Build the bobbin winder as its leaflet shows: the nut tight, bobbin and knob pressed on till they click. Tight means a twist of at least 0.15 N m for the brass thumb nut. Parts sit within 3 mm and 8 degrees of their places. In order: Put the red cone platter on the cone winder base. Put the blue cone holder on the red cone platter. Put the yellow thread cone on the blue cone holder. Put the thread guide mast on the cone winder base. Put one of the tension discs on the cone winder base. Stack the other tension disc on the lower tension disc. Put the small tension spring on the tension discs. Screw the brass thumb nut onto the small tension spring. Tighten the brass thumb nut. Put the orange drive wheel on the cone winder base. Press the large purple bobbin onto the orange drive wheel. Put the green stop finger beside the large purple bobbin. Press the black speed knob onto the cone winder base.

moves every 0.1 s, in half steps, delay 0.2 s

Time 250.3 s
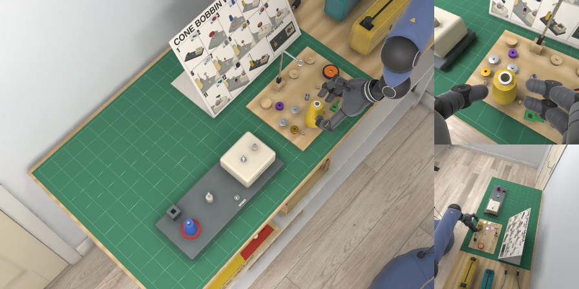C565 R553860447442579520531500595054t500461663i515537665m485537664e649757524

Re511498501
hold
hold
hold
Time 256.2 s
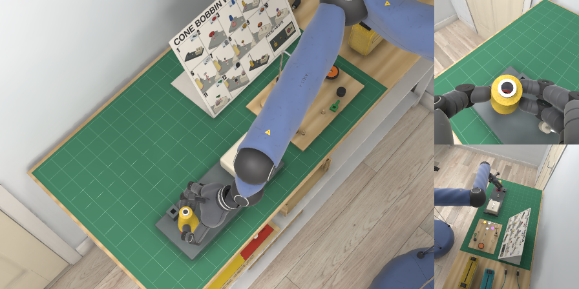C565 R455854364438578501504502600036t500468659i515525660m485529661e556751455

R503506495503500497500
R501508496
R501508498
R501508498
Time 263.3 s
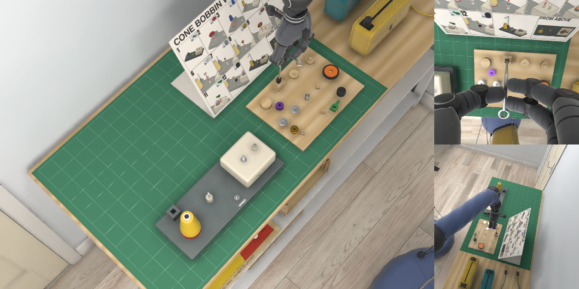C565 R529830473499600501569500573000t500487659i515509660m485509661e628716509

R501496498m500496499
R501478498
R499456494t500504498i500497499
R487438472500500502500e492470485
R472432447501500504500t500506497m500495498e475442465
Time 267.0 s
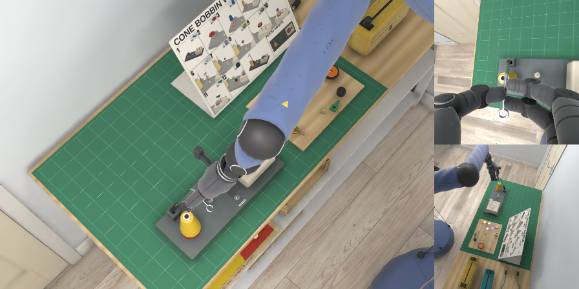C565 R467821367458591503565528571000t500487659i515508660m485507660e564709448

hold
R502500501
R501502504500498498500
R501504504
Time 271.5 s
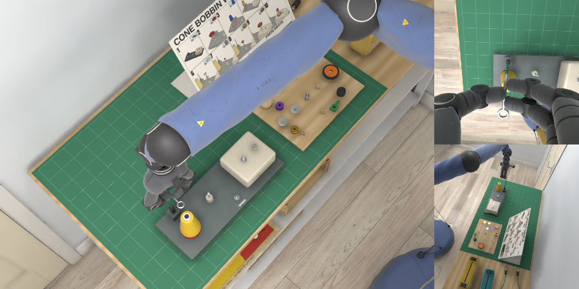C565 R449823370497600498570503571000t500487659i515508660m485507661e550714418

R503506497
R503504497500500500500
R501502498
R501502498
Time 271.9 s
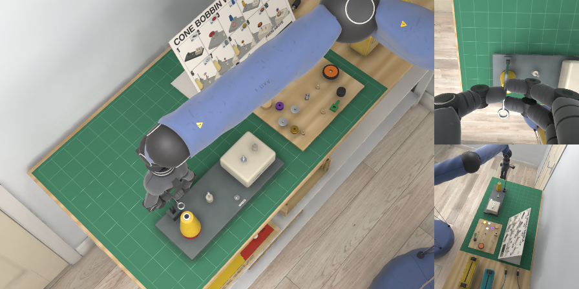C565 R449825370498600498571503570000t500487659i515508660m485507661e549716418

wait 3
R501500498t500507495i500495498m500494497
R501498498t500500501i500499500m500499500
R501496498t500498500i500502500m500502500
Rt500497500i500503500m500503500
Rt500496500i500505500m500505500
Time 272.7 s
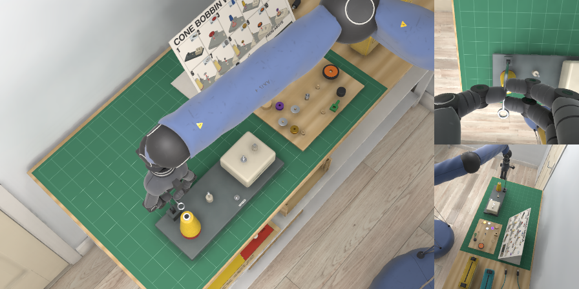C565 R449825370498600498571503571000t500487659i515508660m485507661e549716418

Rt500492500i500510500m500511500
Ri500510500m500511500
hold
hold
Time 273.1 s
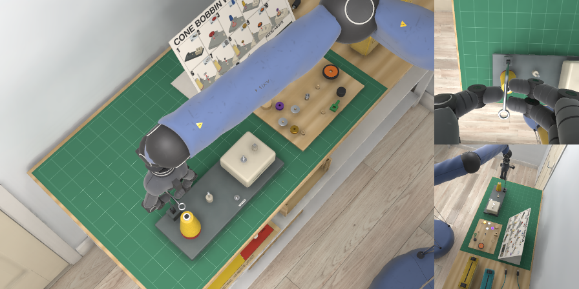C565 R449825370498600498571503571009t500482659i515513660m485513661e549716418

hold
R504496499
hold
hold
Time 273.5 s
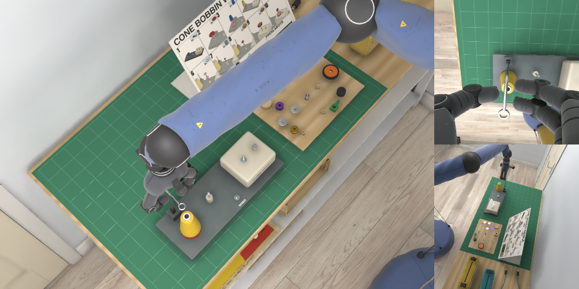C565 R449825370498600498571503571021t500478659i515520660m485521661e549716418

hold
R506480500t500495500i500505500m500505500
R515466509499498504500
R531466523500496515500e536460567
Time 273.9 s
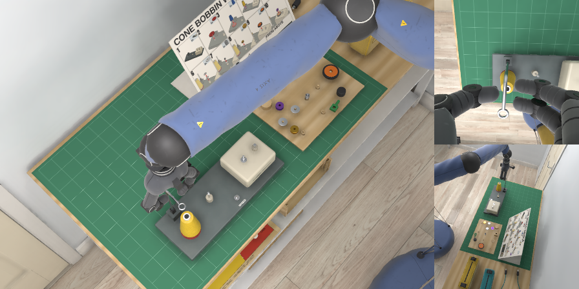C565 R449825370498600498571503571021t500477659i515521660m485521661e550716419

R549480539502494524500e551460605
R559486545501492529500e562470620
R564492548503488534500m500500499e570480629
R567498551507486542500
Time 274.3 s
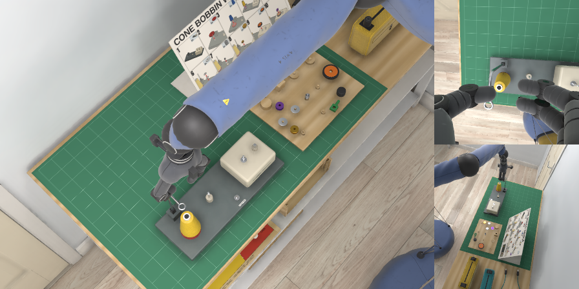C565 R456819376485599499567511573030t500473659i515525660m485525661e557707433

R571504552510486547500
R575510557513484550500
R580516562517484551500
R581526568525484549500e563520585
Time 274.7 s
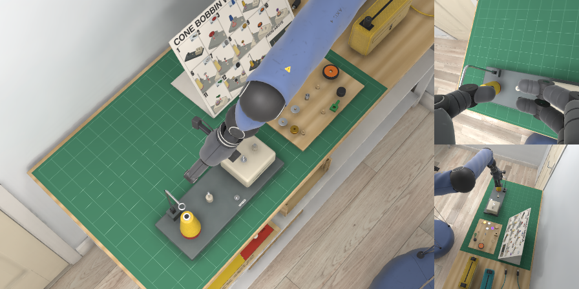C565 R470819388454589502553526581031t500472659i515525660m485525660e573703459

R582536572532484543500e551528572
R580544572534484528500e545548571
R579552575534484512500e547576581
R575558576535486499500e547582579
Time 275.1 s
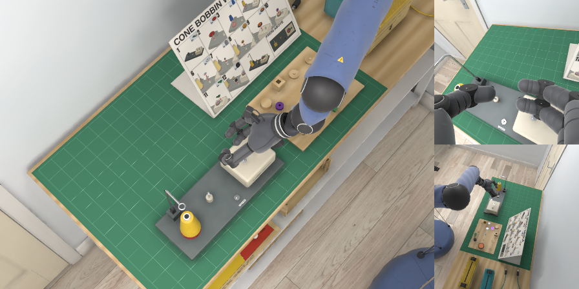C565 R487826404427568509533523591031t500472659i515525660m485525660e588706478

R571560577534486489500e549582572
R568562573529484478500e554572565
R566562574525484469500e557538552
R567552576517482454500
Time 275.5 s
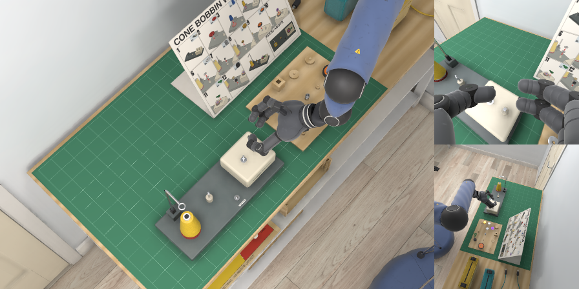C565 R503838421428567517522500598031t500472659i515525660m485525660e598721494

R569542577510482442500e564508541
R571532577502480435500e565522543
R571530575496480435500
R567538569489482439500
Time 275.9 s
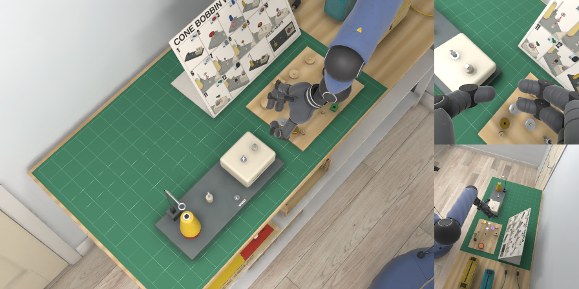C565 R518850438452586516504484599031t500472659i515525660m485525660e611726504

R561550563486484444500
R547558546489486455500
R530558529492490469500
R514546513496496483500e483520498
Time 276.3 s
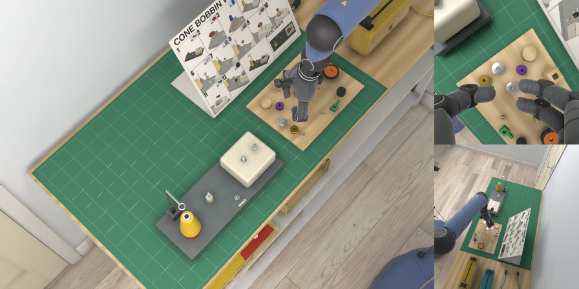C565 R533861452489599503486495599031t500472659i515525660m485525660e620730510

R507532504e487514497
R502512500500500498500
hold
hold
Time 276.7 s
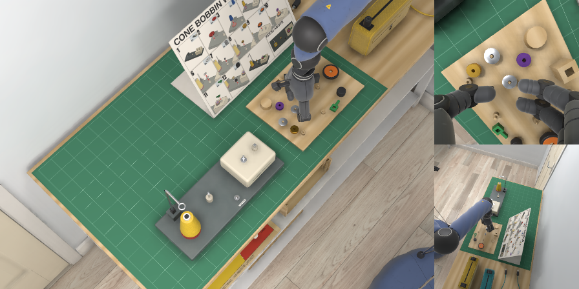C565 R537870455500600500482500598031t500472659i515525660m485525660e616734509

R501498498
R501500498
R498508499
R494516501500500502500
R496526501
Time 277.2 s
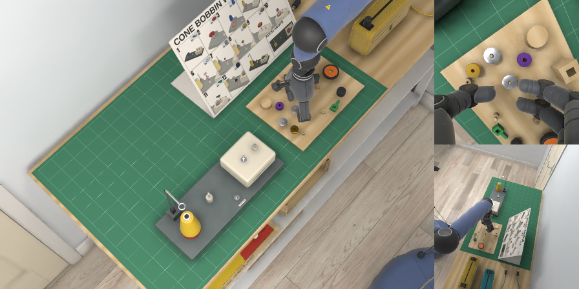C565 R537870455500600500482501598031t500472659i515525660m485525660e616734509

R498528500t500505499i500495499m500496500
R500522498t500506499m500495500
R501514498t500505500i500495500m500495500
Rt500503500i500495500m500495500
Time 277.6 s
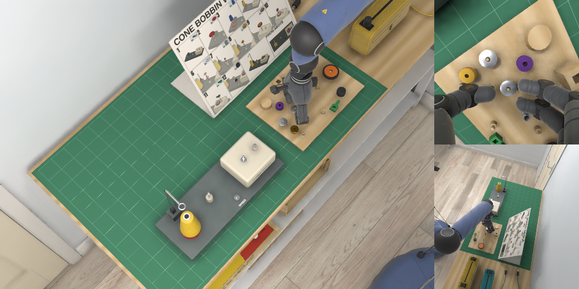C565 R535876456500600500482500598029t500474659i515525660m485525660e614738509

R501498498t500502500i500495500m500495500
Rt500503500i500495500m500495500
Rt500503500i500495500m500495500
R501498498t500504500i500495500m500495500
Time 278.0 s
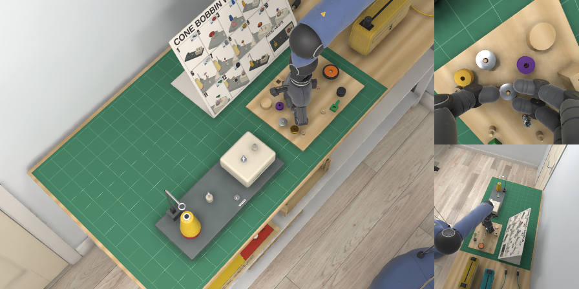C565 R535878456500600500482500598017t500479659i515518660m485518660e614739509

Rt500499500i500495500m500500499
Ri500494499m500500499
Ri500494499
R501496496502498500500i500494499
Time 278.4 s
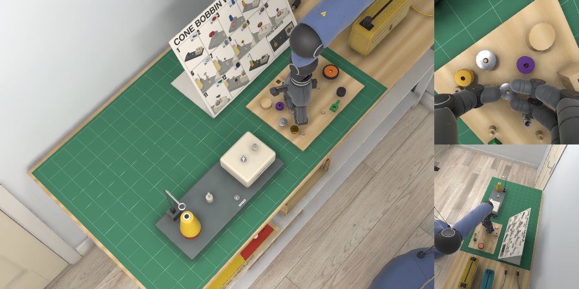C565 R535878456500600500482500598012t500481659i515515661m485515661e614739509

R500478494i500494499
R495458487500500500500t500503499i500499498m500498499
R473444466t500505498i500499498m500497499
R448442443
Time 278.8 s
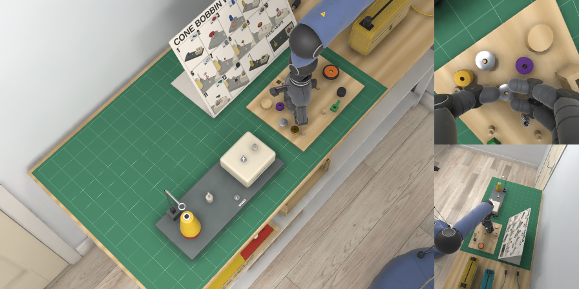C565 R535877456500600500481500598012t500479659i515510661m485516660e614738509

R429442425i500497499e427470450
R423444418m500496498e421468442
R420448415500502502500e423474439
R422454413
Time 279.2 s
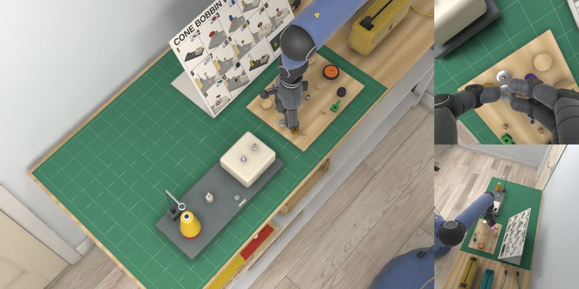C565 R525865445500600500481500598011t500480659i515511660m485516660e605732502

R419460411
R417466410
R418476407
R418486405500500502500e423502416
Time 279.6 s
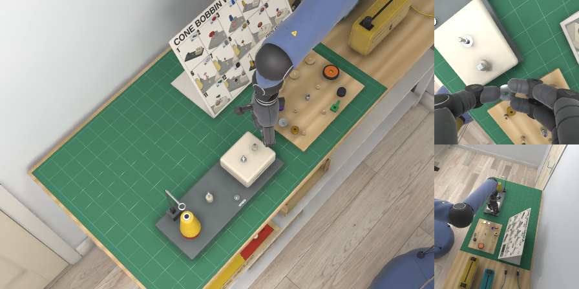C565 R507855427499600500482500598011t500480659i515511661m485516660e588727488

R418496403e424508412
R419502403499502504500e425516410
R424510406
R430516411i500498499
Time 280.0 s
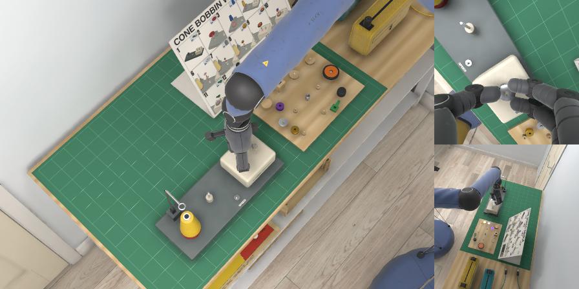C565 R489853407499600500482500598011t500480659i515511660m485516660e570726469

R441520424
R454524440
R474524463
R490522484
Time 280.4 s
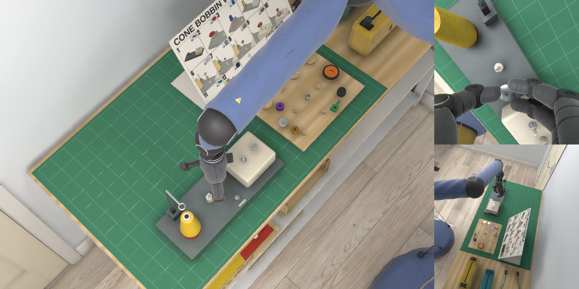C565 R474856389498600500483500599011t500480659i515511660m485516660e557731450

hold
hold
R501498498
hold
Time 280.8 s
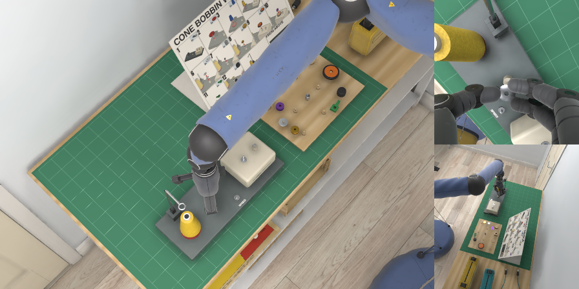C565 R470861384498600500483500599011t500480659i515511660m485516660e554735445

R501498498
hold
hold
R502496500
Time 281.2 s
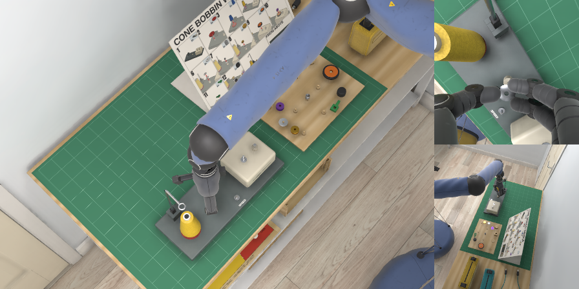C565 R470861384497600500483500599011t500480659i515511660m485516660e554735445

hold
hold
hold
R500498498497500497500
R496502501494500491500
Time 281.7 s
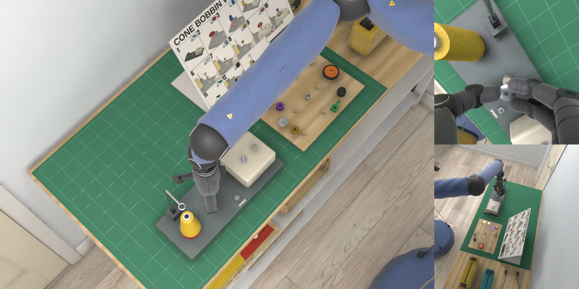C565 R470861384497600499483500599011t500480659i515511660m485516660e554735445

R497504503492500492500
R500504500
R502502500
R501500498
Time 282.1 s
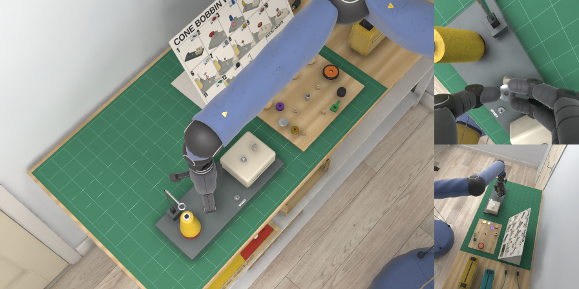C565 R469862385502600496483505598011t500480659i515511660m485516660e553736445

R501502498
R501506496
R501508498
R501508498
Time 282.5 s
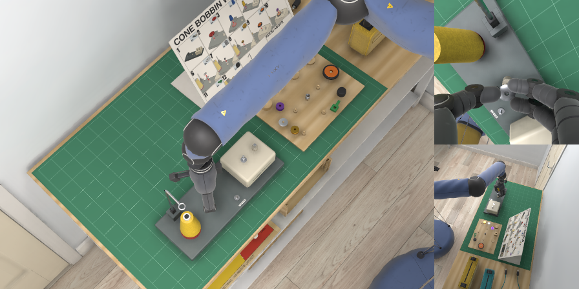C565 R469863385502600495483505598011t500480659i515511660m485516660e553737445

R503508497
R503508497
R501508498
R501508498
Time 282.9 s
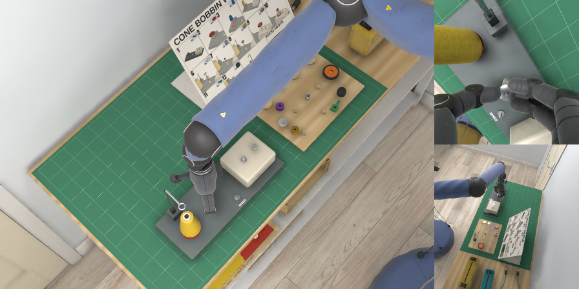C565 R469865385502600495483505598011t500480659i515511660m485516660e553739445

R501508498
R501508498
R501508498
R501508498
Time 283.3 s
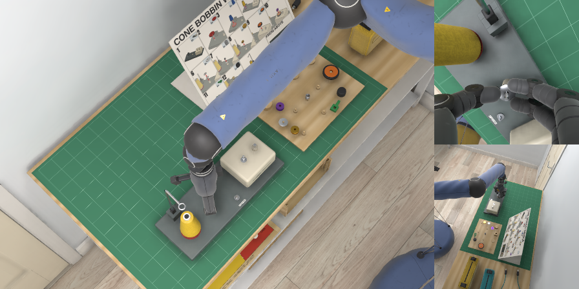C565 R469867385502600495483505598011t500480659i515511660m485516660e553740445

R501508498
R503508497
R503508497
R501506498i500499500m500495498
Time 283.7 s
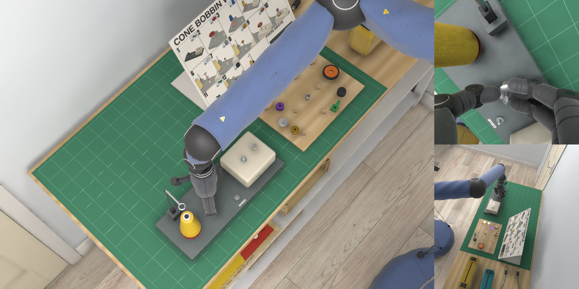C565 R469870385502600495483505598011t500480659i515511660m485516660e552742445

R501504498
hold
hold
R501500498t500502499m500498499
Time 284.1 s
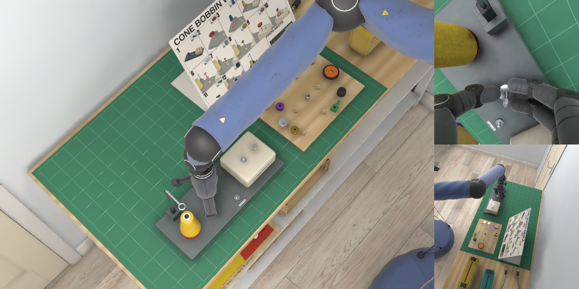C565 R469871385502600495483505598011t500480659i515511660m485516660e552743445

R501498498t500500501i500499500m500499500
R501496498t500498500i500502500m500502500
Rt500497500i500503500m500503500
Rt500495500i500505500m500505500
Rt500494500i500512500m500506500
Rt500498500
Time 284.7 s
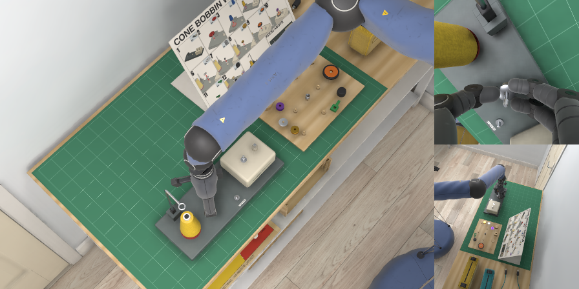C565 R469871385502600495483505598014t500478659i515512660m485518660e552742445

hold
hold
hold
hold
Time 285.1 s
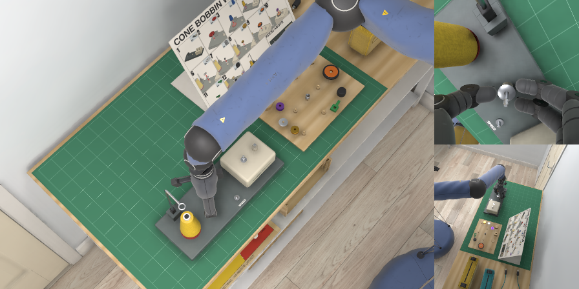C565 R469871385502600495483505598026t500474659i515523660m485523660e552742445

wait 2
R503478497
R504456499500502502500t500498500i500502500m500502500
R516436514502506514500
R531432531502510531500
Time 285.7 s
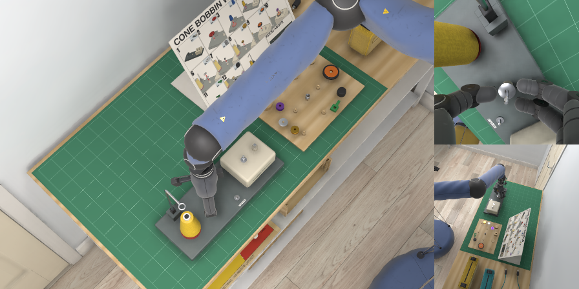C565 R469868385501600495484505598027t500475659i515524661m485524660e553742445

R542442545503514543500
R545456548503518551500
R546468544502520557500
R546474544501520560500e583508600
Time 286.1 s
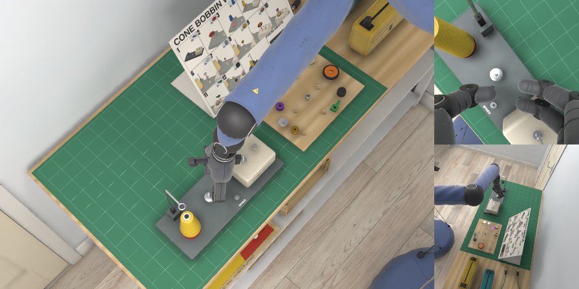C565 R475856392477597498491500600030t500473659i515526661m485525660e564733462

R551478547499520560500t500500499e579520589
R555482552499522560500
R566488566494528549500
R576496580488532532500
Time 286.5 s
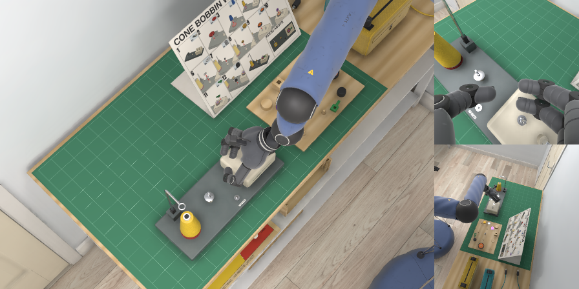C565 R484850403438578506507499600030t500473659i515526661m485525660e581733483

R580504585483534515500e584532569
R581516584479534499500e579518558
R573520576476532479500e564496541
R563520569475528457500
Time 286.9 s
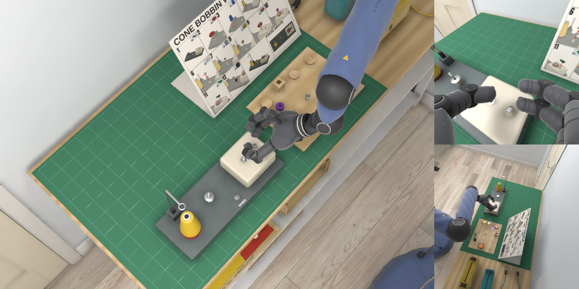C565 R500850421427566515530512595030t500473658i515526661m485525660e598741500

R553518561475526444500
R549516556478524439500
R545524548480522439500
R542532545478520439500e490498494
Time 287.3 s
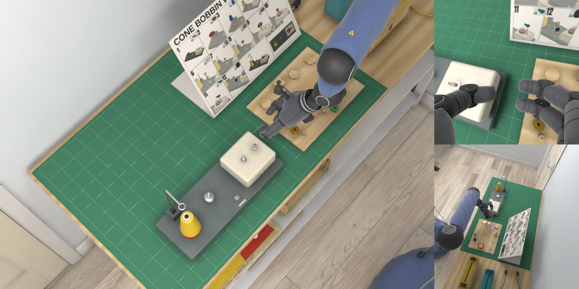C565 R514855435452587513553516584030t500473658i515526661m485525660e610737506

R538542536480518447500e479510489
R532546527485514456500
R520544513490510469500
R509534504496506484500
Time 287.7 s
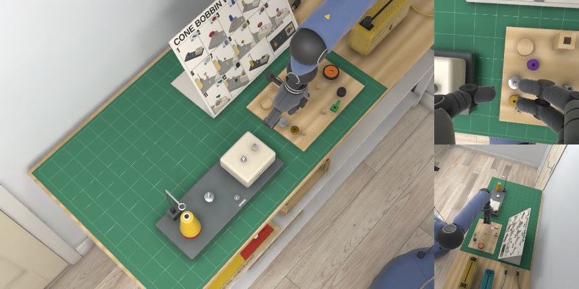C565 R524863444490599503568505573030t500473658i515526661m485525660e609736506

R504520499
hold
R501498498
hold
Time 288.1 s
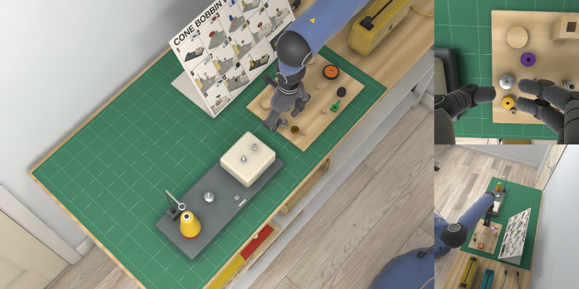C565 R526870445500600500571500571030t500473658i515526661m485525660e606740504

hold
R500506498
R498516499500498498500
R498524499
R498528499t500502500i500498499m500498499
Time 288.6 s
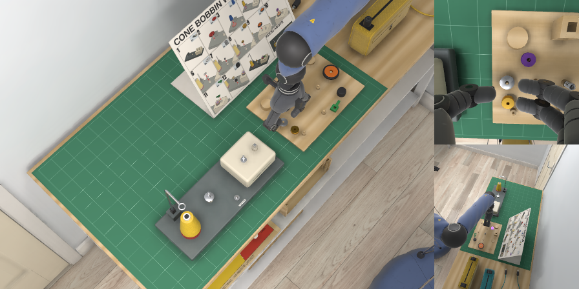C565 R526870445500600500571500571030t500473658i515526661m485525660e605741504

R500526498t500505500i500494499m500495499
R501518498m500495500
R503508497t500504500i500495500m500495500
R501500498i500495500m500495500
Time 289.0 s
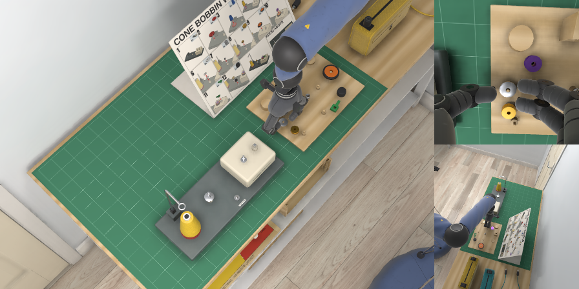C565 R525876445501600500570499572026t500475658i515524660m485524660e603744504

R501498498t500502500i500495500m500495500
Rt500503500i500495500m500495500
Rt500504500i500501500m500501500
Rt500504500
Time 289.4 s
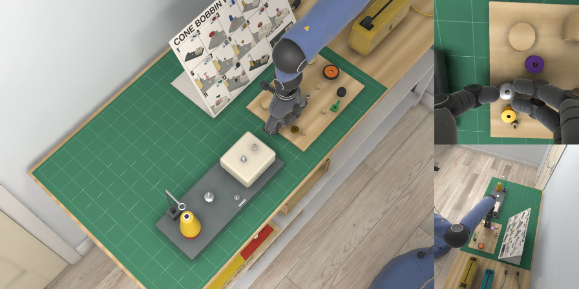C565 R525878445501600500570500572016t500479658i515517660m485517660e603745504

Rt500500499i500499499m500499499
Rt500500498i500496499m500496499
R501496498
R499482496t500502499
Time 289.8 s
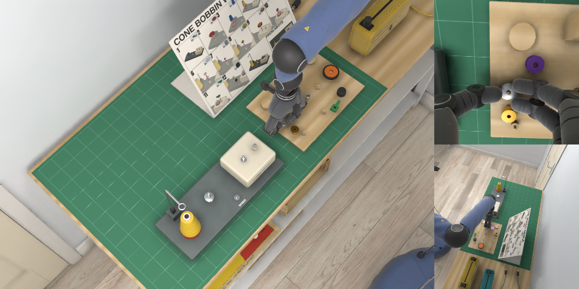C565 R525878445501600500570500572013t500482659i515517660m485518660e603745504

R496460493i500497499m500497499
R476440479
R452430459500502502500t500503499
R431428441500506502500
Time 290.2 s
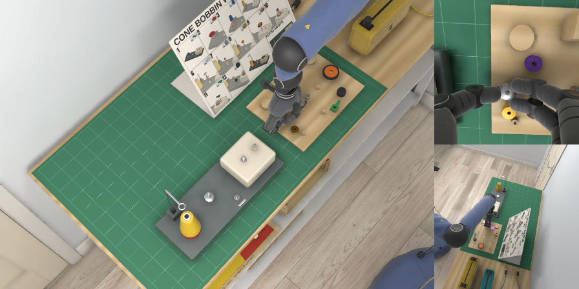C565 R525874445501600500570500572013t500480658i515515660m485516660e603744504

R424430429500508500500e432468443
R418438420500508500500e425470434
R416448414500508502500e423468425
R418462407500508502500e419458411
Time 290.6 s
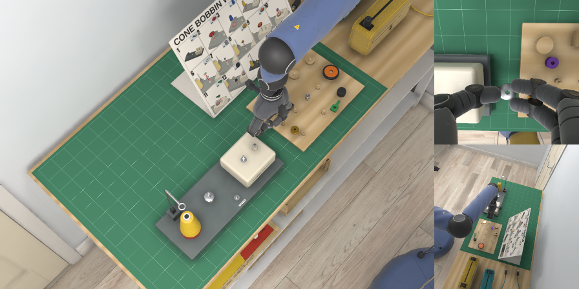C565 R511860434500600500572501569012t500480658i515515660m485515660e593736495

R421474402500508502500e421470409
R420482399499508504500e426492414
R420490399499508504500
R423498402499508502500
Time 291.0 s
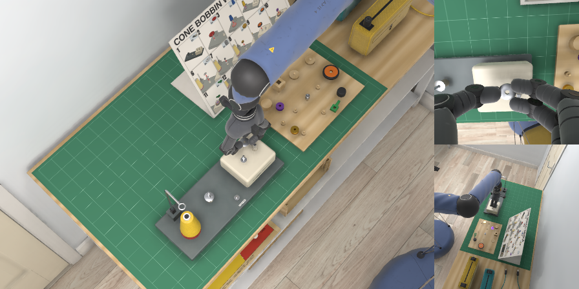C565 R493852415499600500577501564012t500480658i515515660m485515660e576728476

R430512402499506502500
R441526414499504504500
R457536430501504504500
R475536459
